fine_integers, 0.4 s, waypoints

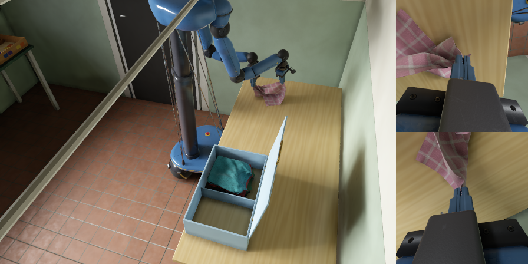R 535 -223 180, 16 7 -99, 82 54 17, 2. L 388 -80 102, 8 -5 -100, -49 87 -9, 2. Base. Camera -509 -1739 1469, 18 69 -70, 95 -32 -7
53491,-22267,18035,14365,26661,2017,162,38792,-8047,10205,-7793,29743,-1096,174,0,0,0

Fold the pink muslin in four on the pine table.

56776,-20026,22733,13101,27269,2684,14,39295,-5236,16091,-3578,29683,-1829,62,-6,-7,0
